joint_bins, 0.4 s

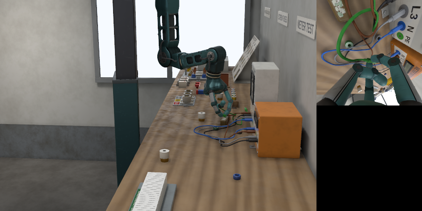R joints 49 -6 110 3 -114 19, 273 -247 927, 19 -46 -87, 35 -80 50, 19, tips 0 30 105, 11 6 150, -10 6 149. Torso joints 841. Base. Camera -57 -1872 1398, 4 97 -25, 100 -5 -2

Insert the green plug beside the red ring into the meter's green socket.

138 134 122 116 125 56 27 128 128 128 128 128 128 128 128 128 128 128 128 128
